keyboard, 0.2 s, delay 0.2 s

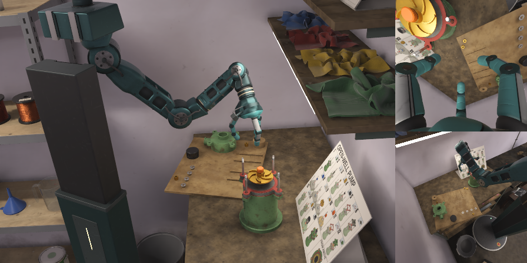R 132 763 1356, 1 100 0, -37 1 93, 79, tips 0 -54 152, 39 23 152, -38 22 152. Base. Camera 1041, -4 47 88, 100 8 0

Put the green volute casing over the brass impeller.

> a9 f2 w48 q4 x16 thumb 0 -1 0 index -5 -2 -1 middle 6 -3 -1
